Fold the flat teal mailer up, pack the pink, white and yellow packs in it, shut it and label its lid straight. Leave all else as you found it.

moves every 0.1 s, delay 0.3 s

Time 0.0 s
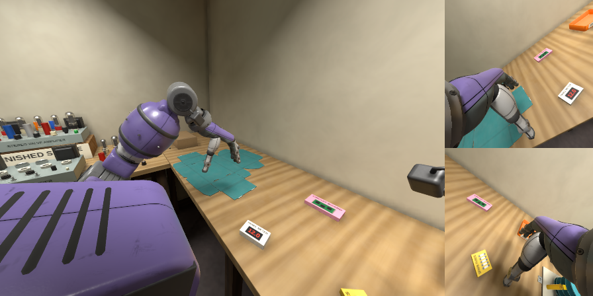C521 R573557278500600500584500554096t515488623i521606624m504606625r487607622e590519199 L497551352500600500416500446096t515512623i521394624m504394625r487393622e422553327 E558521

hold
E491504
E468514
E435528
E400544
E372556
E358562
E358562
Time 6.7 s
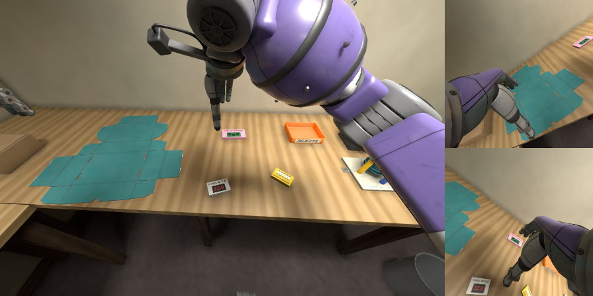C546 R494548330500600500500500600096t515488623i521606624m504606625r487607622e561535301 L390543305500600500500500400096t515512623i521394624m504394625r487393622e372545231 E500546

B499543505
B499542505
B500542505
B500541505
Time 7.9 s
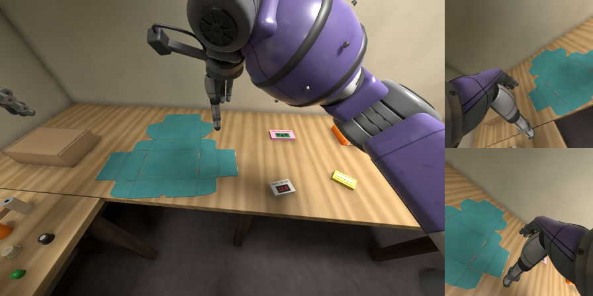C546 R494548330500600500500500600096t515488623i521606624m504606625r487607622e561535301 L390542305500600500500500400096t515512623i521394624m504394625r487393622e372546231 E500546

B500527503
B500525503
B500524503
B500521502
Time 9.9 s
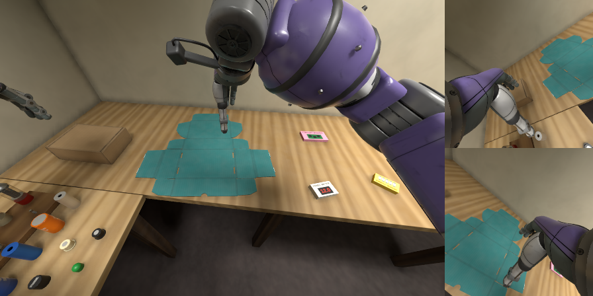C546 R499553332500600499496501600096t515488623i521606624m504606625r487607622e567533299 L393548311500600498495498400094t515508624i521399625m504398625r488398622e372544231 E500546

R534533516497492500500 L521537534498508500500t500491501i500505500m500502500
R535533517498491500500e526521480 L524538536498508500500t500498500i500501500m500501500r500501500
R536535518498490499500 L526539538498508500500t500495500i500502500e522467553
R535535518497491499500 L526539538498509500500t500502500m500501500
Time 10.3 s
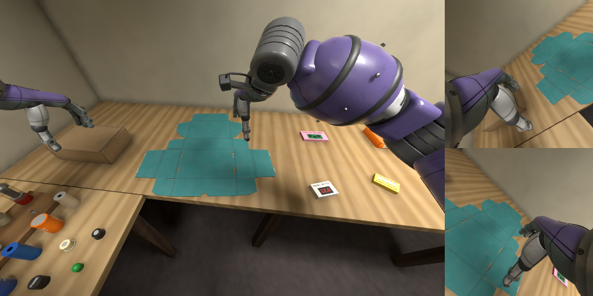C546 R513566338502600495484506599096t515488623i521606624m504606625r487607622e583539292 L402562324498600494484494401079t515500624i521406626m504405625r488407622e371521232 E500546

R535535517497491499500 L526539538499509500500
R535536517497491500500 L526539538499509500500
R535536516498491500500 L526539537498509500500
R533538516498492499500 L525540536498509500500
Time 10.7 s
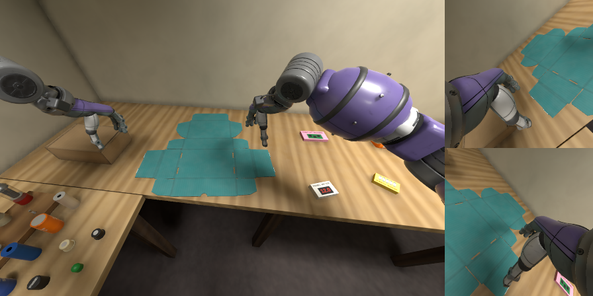C546 R527580345504600491471510595096t515488623i521606624m504606625r487607622e592546285 L412578338496599490473489404074t515497625i521408626m504408625r488407622e380503252 E500546

R524540512498494499500 L520544528499507500500
R514542507499496499500 L513547519500504500500
R506538502500498500500 L507543509
R502529500 L503534504
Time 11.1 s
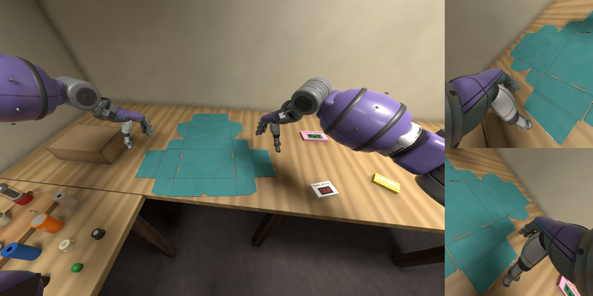C546 R541595351506599488460513591096t515488623i521606624m504606625r487607622e596550279 L422594352494599487461486409075t515498625i521409626m504408625r488407622e391508273 E500546

R500518500 L500522501
R499512500 L500514500
R499508500e500500500 L500508500
R500507500 L500507500
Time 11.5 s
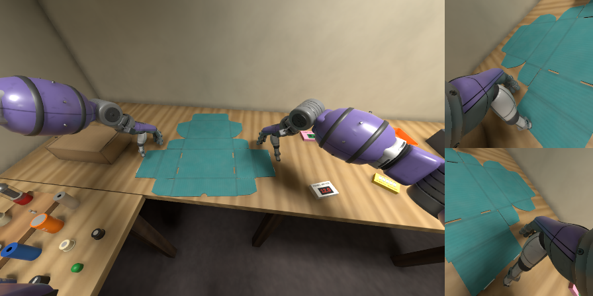C546 R543609353506599487457514589096t515488623i521606624m504606625r487607622e596556277 L425610356494599487459486410075t515498625i521409626m504408625r488407622e396517282 E500546

hold
R500503500 Li500499500
hold
hold
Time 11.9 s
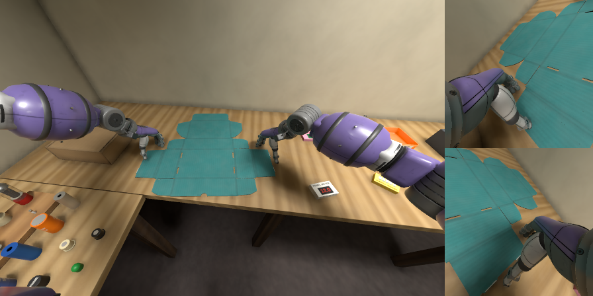C546 R543612353506599488458513590096t515488623i521606624m504606625r487607622e595556277 L425612356494599488459487410074t515498625i521409626m504409625r488407622e397520283 E500546

L499503500
R500502502 L499503502i500498500 B498500500
R500502505m499502500 L499503505m500498500 B495500500
R500502508 L499503508 B492500500
R500502511 L500503511i500497499 B489500500
R501502513 L500503513i500497499 B487500500
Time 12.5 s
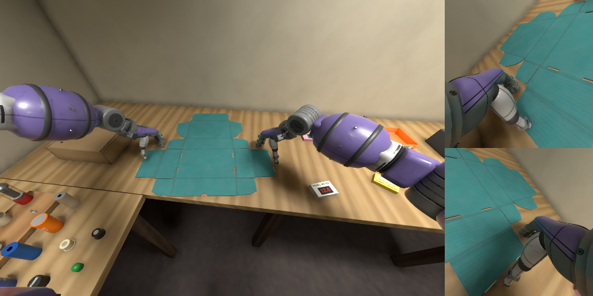C546 R543612353506599489457513590096t515488623i521606624m504605625r487607622e595557277 L425612357494599489459487410074t515498625i521410626m504409625r488407622e397521283 E500546

R501502513 L500503512 B487500500
R500502511 L500503510i499497500m499499501 B489500500
R500502508m500502501 L500503507i499500500 B492500500
hold
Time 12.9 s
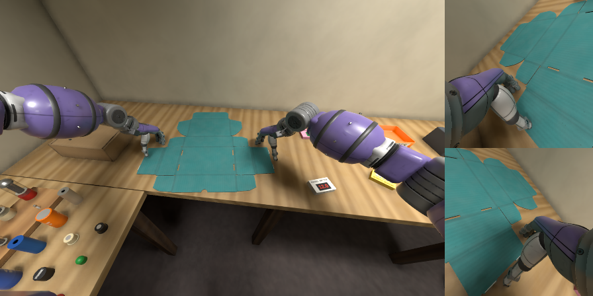C546 R543612357506599488457513589096t515488623i521606624m504606625r487607622e593557280 L425613361494599488459487410075t515498625i521409625m504408625r488407622e399523285 E500546

R500503502 L499503501m500500501
R500503501 Li501501501
Rm500501500
Li500501500
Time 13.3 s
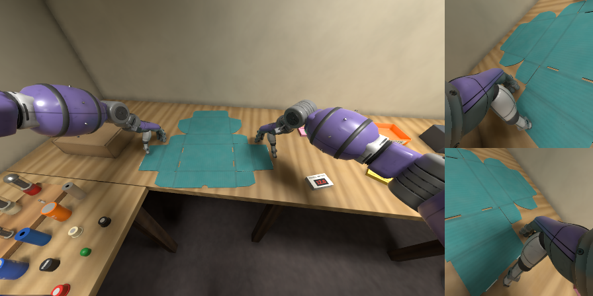C546 R543612361506599488457513590096t515488623i521606624m504607626r487607622e591557282 L425612364494599489459487409076t515498625i520407625m503407625r488407622e400525287 E500546

hold
Rm499502499
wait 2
Rm499502500
hold
R500501500500500500500m499502500 L501501500500500500500
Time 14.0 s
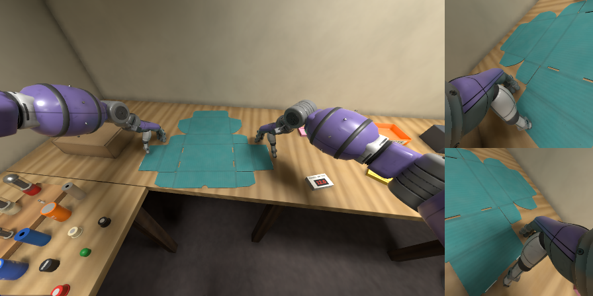C546 R543612361506599489457513590096t515488623i521606624m504606625r487607622e591557282 L425612364494599489459487410075t515498625i521408625m504408625r488407622e400525286 E500546

R501501498499500500500 L505501497499500500500
R504500495 L509501493498500500500
R509500491 L512502490
R512501489 L514502488m501499500
R514501488m500499501 L514502488
R513501487m500498501 L514502488
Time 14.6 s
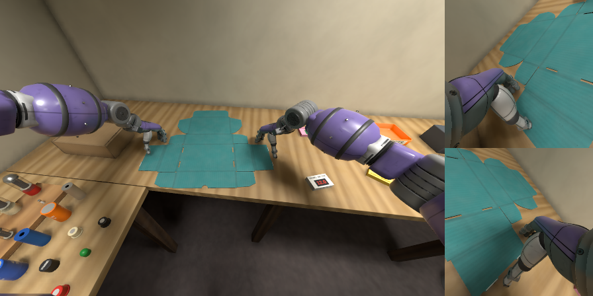C546 R544612359506599488457513589096t515488623i521606624m503609625r487607622e592557281 L426612363494599488459487410075t515498625i521408625m503408626r488407622e400524286 E500546

R514501487 L514502488m501500500
R514501487m501497501 L515502487
R514501487m501497501 L515502487i501500501m501501500e502493500
R514501487m500497501 L514502488e500496499
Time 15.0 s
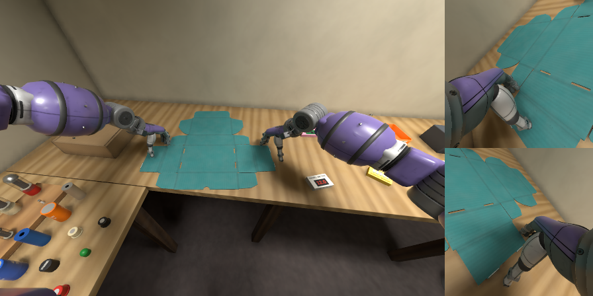C546 R549612355506599488457513589096t515488623i521606624m503609625r487607622e597556276 L431612359494599488459487410076t515498625i520408625m504407625r488407622e401519286 E500546

R514501487m500496500 L514502488e499499499
R514501487 L515502487e499499499
R513501488 L515502487i502500500m499500500e498501499
R511496491m500499500 L514502488e498501499
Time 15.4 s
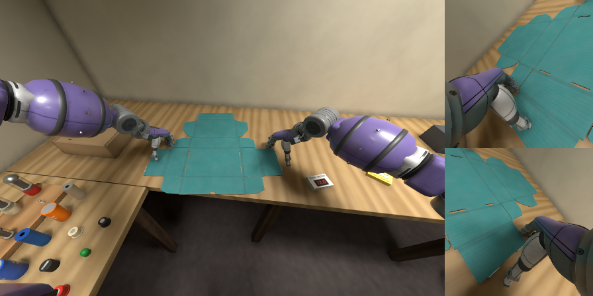C546 R554612349506599488457513590096t515488623i521606624m504608626r487607622e602555271 L437612354494599488459487410075t515498625i520408626m505408625r488407622e402516286 E500546

R505482498m500500501 L513502488e498502499
R497470502502498502500m500501500 L511497491i502501500e496501497
R486471494507495506500 L503485498e493498494
R479478482511493509500 L498470503i500501499e491491491
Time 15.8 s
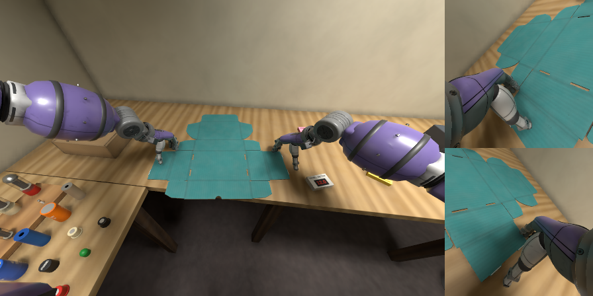C546 R560611344506599488458513590096t515488623i521606624m504605625r487607622e607552265 L443612349494599488459487410076t515498625i521408626m504408625r488407622e401515285 E500546

R476484475513492511500 L499455502i499500500
R475488474513491512500 L503450497
R474491474513491512500 L506448494
R474491474514491512500 L508449492
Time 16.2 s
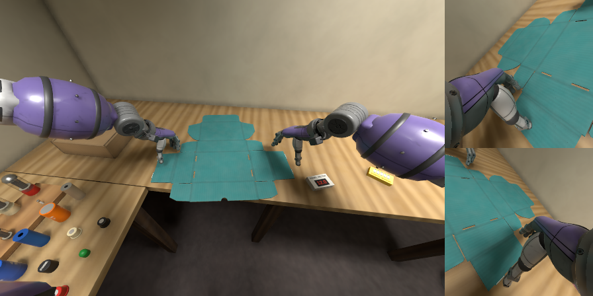C546 R555601342499600497452502588096t515488623i521606624m504606625r487607622e611550261 L444606348494599488459486410075t515498625i522409625m504408625r488407622e399514283 E500546

R475491475513491512500 L508456491
R474491474513491512500 L506465493
R474491475513491512500 L503482497
R474492475514491512500
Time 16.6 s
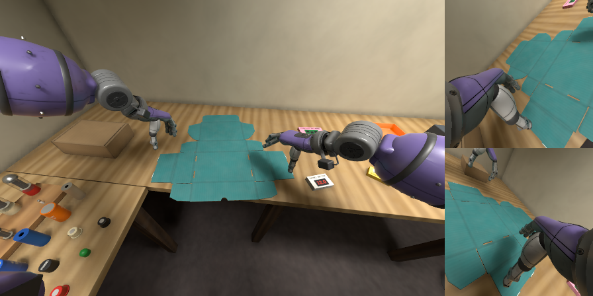C546 R544596332483597515443478579096t515488623i521606624m504606625r487607622e616548251 L446586346494599488459486410075t515498625i521408626m504408625r488407622e396504277 E500546

R474492476514491512500
R473492474514491512500
R472492473514490512500
R471499473512491511500
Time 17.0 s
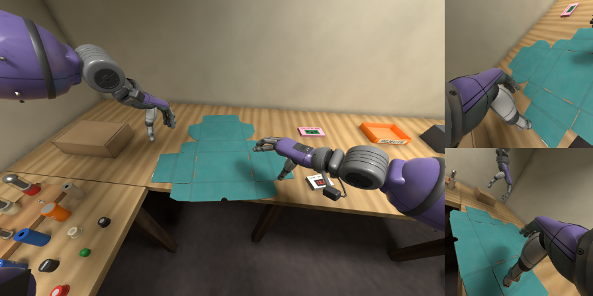C546 R533592323464588530440454565096t515488623i521606624m504606625r487607622e618548243 L448576345494599488459486410075t515498625i521408626m504408625r488407622e395500274 E500546

R468511472509494508500
R467522473505496505500
R472525477502498503500
R481521485
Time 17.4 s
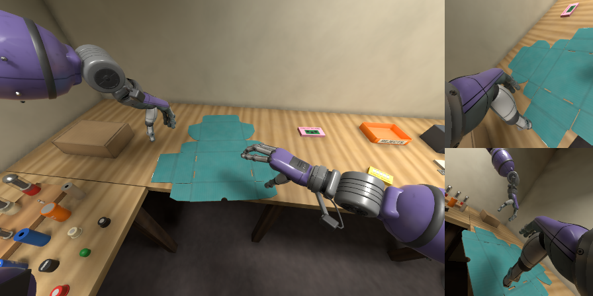C546 R521589312446574540441433546096t515488623i521606624m504606625r487607622e618555237 L448576345494599487459486410075t515498625i521408626m504408625r488407622e395500274 E500546

R491512492500500500500
hold
R500500500
hold
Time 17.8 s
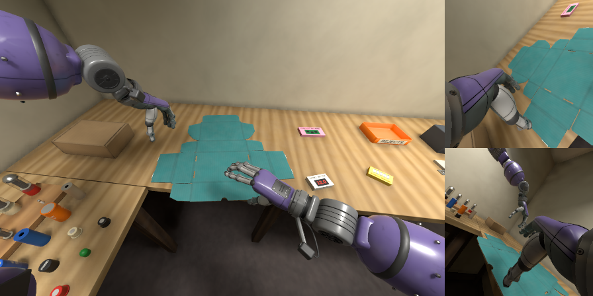C546 R509597303441569542444428540096t515488623i521606624m504606625r487607622e611571231 L448576345494599487459486410075t515498625i521408626m504408625r488407622e396500274 E500546

hold
L497499500
L490497500501499500500
L482494501501497500500
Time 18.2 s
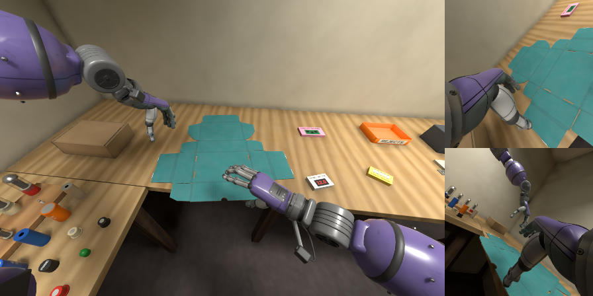C546 R508598303441569542443428540096t515488623i521606624m504606625r487607622e610572230 L448576345494599487459486410075t515498625i521408626m504408625r488407622e395500274 E500546

L473491500502496500500
L466489499502494499500e485498480
L460488497502493499500e483499476
L455487495502492498500e481501472
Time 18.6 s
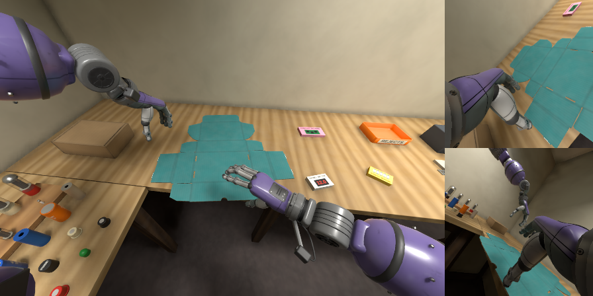C546 R509598303441570542443428540096t515488623i521606624m504606625r487607622e610572230 L443575345495599488461487409075t515498625i521408626m504408625r488407622e392501271 E500546

L452488492503492497500e478506468
L450490489503491496500e477510464
L450493485503491494500e477515461
L454498482502492492500e478522460
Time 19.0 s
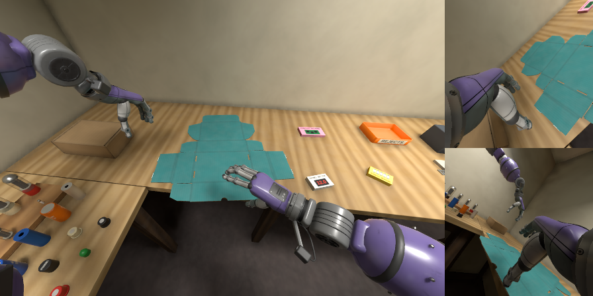C546 R509598303441569541443428540096t515488623i521606624m504606625r487607622e610572230 L426570343498600491471491405075t515498625i521408626m504408625r488407622e384501259 E500546

L459502480503493490500e480528461
L468509479503494488500e483535463
L478515479503496485500e486545465
L490522478501499483500
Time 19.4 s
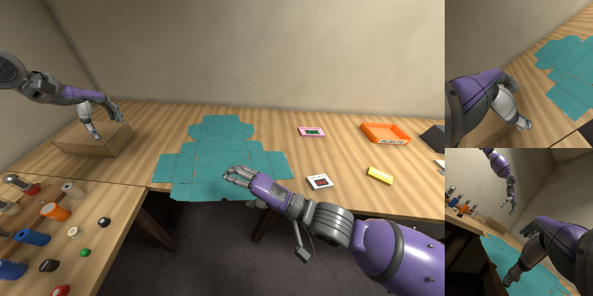C546 R509598303441569541443428540096t515488623i521606624m504606625r487607622e610572230 L409568338507600496481497402075t515498625i521408626m504408625r488407622e377507247 E500546

L503531477497504483500e497555480
L519535476494509483500e502557492
L534532480494515482500e507557501
L544525487496519484500e512554512
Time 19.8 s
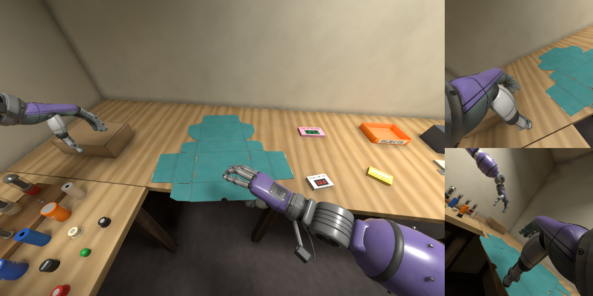C546 R509598303441569542443428540096t515488623i521606624m504606625r487607622e610572230 L400573330527596500486504401075t515498625i521408626m504408625r488407622e371525233 E500546

L547519493498522487500
L551510498501525488500
L553506503503526490500
L550504511506524493500e525530541
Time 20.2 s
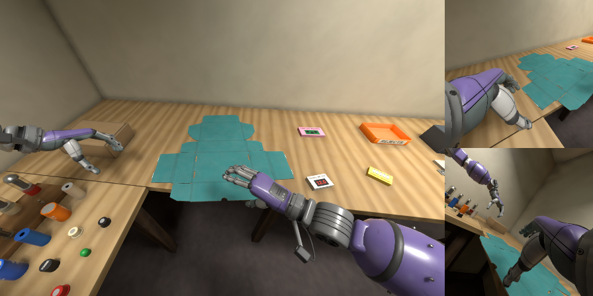C546 R509598303441570541443428540096t515488623i521606624m504606625r487607622e610572230 L413586321548587486469502405075t515498625i521408626m504408625r488407622e373548232 E500546

L545503520507521496500e526520545
L541502526508519499500e527512547
L542499527509519501500e529506549
L543495525509518503500e530499547
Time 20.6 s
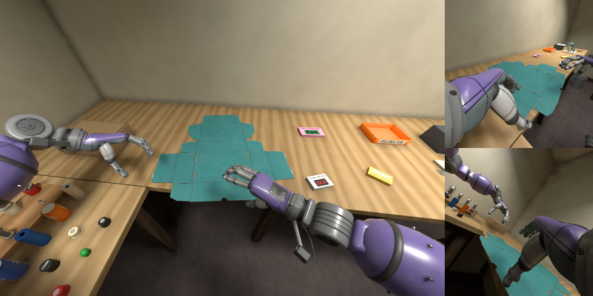C546 R509598303441570542443428540096t515488623i521606624m504606625r487607622e610572230 L434589322552580471439512422075t515498625i521408626m504408625r488407622e382564246 E500546

L543491523509518505500e530493545
L541489521509518506500e530487542
L538488518509517507500e529484539
L535485516509516507500e528481534
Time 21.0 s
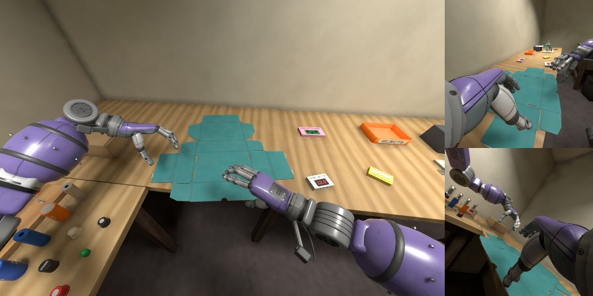C546 R509598303441570542443428540096t515488623i521606624m504606625r487607622e610572230 L451589332543584467420519443075t515498625i521408626m504408625r488407622e394567266 E500546

L531485513508515507500e526480530
L526485511508514508500e523479526
L523486510507512508500e522480522
L518487508506510507500e519482517
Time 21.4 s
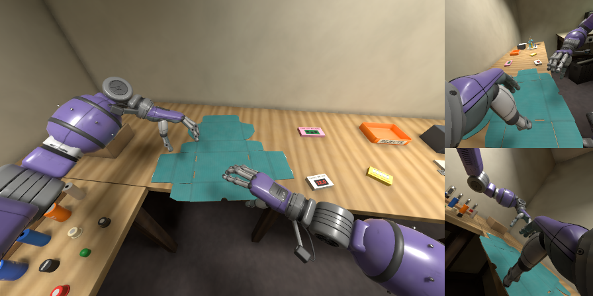C546 R509598303441570542443428540096t515488623i521606624m504606625r487607622e610572230 L466584340527591469407517467075t515498625i521408626m504408625r488407622e406561282 E500546

L514489506505508506500e515484513
L511491504505506505500e511487509
L508494503503504503500e508490506
L505495502502503502500e505493504
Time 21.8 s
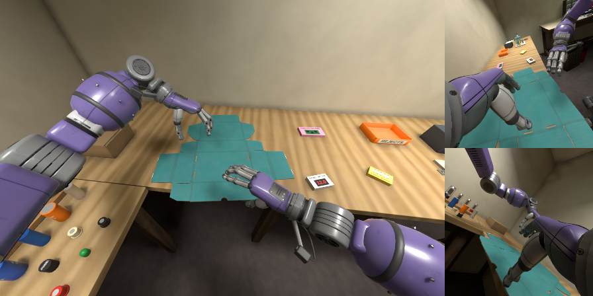C546 R508598303441570542443428540096t515488623i521606624m504606625r487607622e610572230 L475578344512596475401509486075t515498625i521408626m504408625r488407622e415553291 E500546

hold
hold
hold
hold
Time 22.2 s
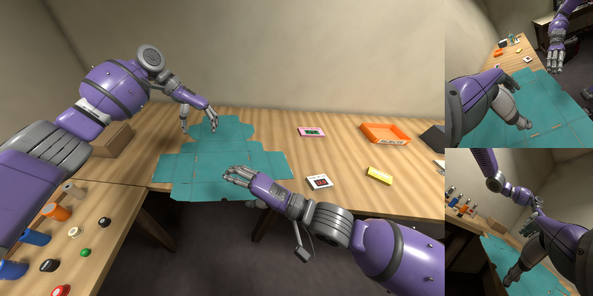C546 R509598303441570542443428540096t515488623i521606624m504606625r487607622e610572230 L478576346505598479400504493075t515498625i521408626m504408625r488407622e419548294 E500546

R498504501500501500500 L503511501
R495509502501502501500 L506524501
R493512502501502501500 L509536501
R493511502501502501500 L510540501
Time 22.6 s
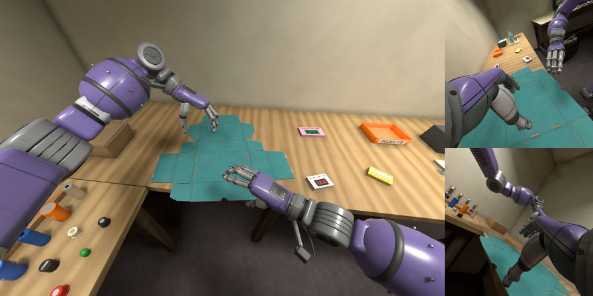C546 R509598303441570542443428540096t515488623i521606624m504606625r487607622e610572230 L478575346505598479400504493075t515498625i521408626m504408625r488407622e419548294 E500546

R493511502501502501500 L511545500
R492511503 L511546500
R492510503500501501500 L510542501
R492509504500501501500 L508539501
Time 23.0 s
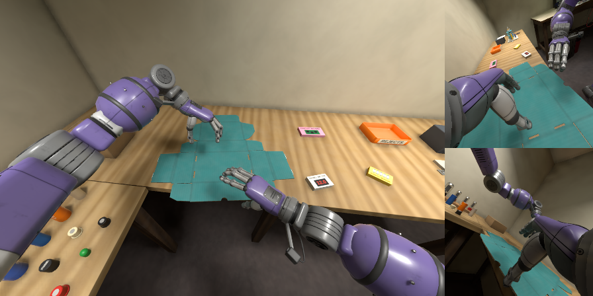C546 R505603304442568545446427541096t515488623i521606624m504606625r487607622e605579228 L482593346505598479400503493075t515498625i521408626m504408625r488407622e423556293 E500546

R492509505 L504532500
R492507506 L501525500
R492504507 L500517500
R493502509 L500513500
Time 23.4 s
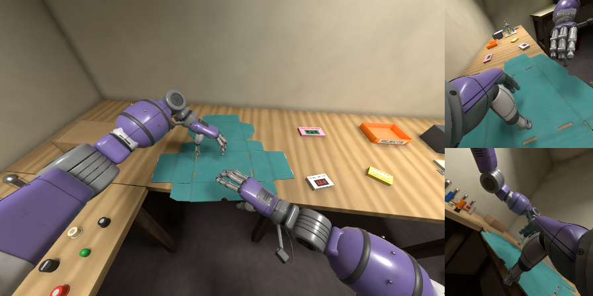C546 R503607305441567545447426542096t515488623i521606624m504606625r487607622e602582228 L486607346505598479400503493075t515498625i521408626m504408625r488407622e427561292 E500546

R493500510 L500510500
R493498510 L499512500t499497500i500501500m500501500
R494488509500497499500 Lt499490500i499505500m500503500
R495477509499494498500 L498512499t499484500i499508500m500504500
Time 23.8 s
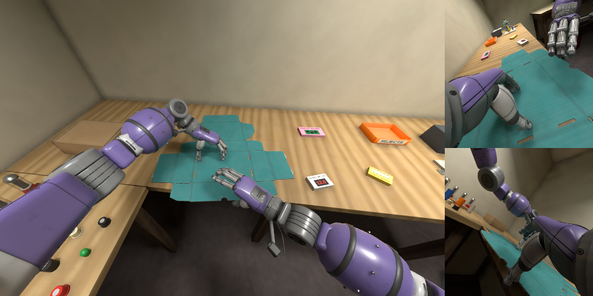C546 R499608308441567545447426541096t515488623i521606624m504606625r487607622e599585231 L486613347505598480400504493076t516499625i521409626m504408625r488407622e429564292 E500546

R496473512499490497500t497507502 Lt499486500i500505500m500503500
R496474514499488498500t495510503 Lt499489501i501500500m499503501
R496477516499487498500t494513504 L499512499499500499500t498492501i500497500m499502501
R496483515499488497500t493515505 Lt498494501i500496500m500501501
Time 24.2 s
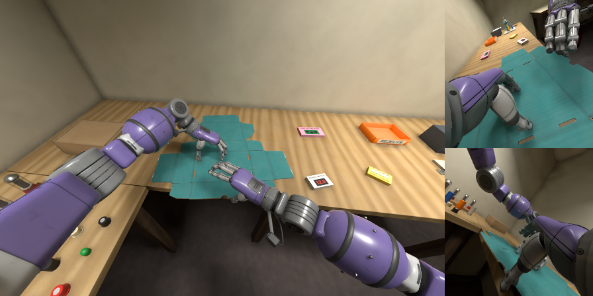C546 R497603311441569541444428540096t519480620i521606624m504606625r487607622e599583239 L486613347504598480400503493073t517499624i521415626m505408624r488407622e430564293 E500546

R496488515499488497500t492515505 Lt498495501
R496491515499488497500t492516504 Lt498496500i500498500
R496493516499486496500t493513503 Li500498500m500499501
R496494515499485495500t494510502 L498512498t498497500
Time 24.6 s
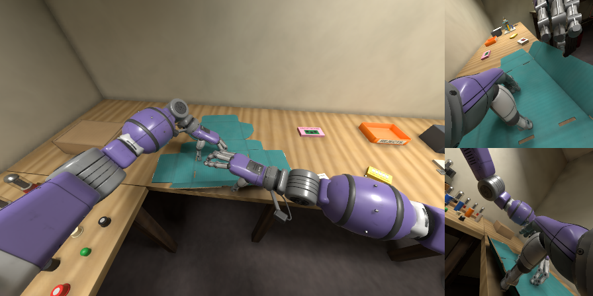C546 R495595315438572530435431531096t518483621i521606624m504606625r487607622e605566258 L486613347504598481400503493073t517499624i521412626m504410625r488407622e429564293 E500546

R497496516500484494500
R496498517500482493500t496506501
R495502520502482491500t496504501
R495507522505484490500t496502500 Li500499500
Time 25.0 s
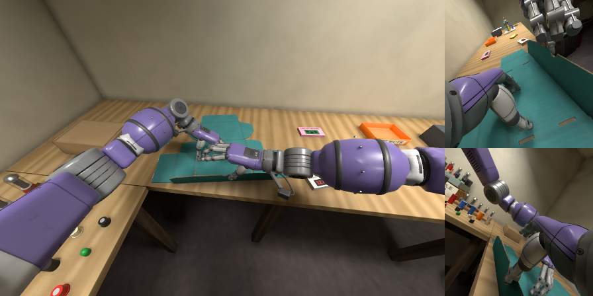C546 R494593319437576517426435520096t514492624i521606624m504606625r487607622e602543276 L486613347505598481400503493075t517500624i521410626m505410625r488407622e429564292 E500546

R495512522507489490500t495501500
R495515521508495490500t494500499
R497512515506499493500t493498499
Rt493497498 Lt498498501
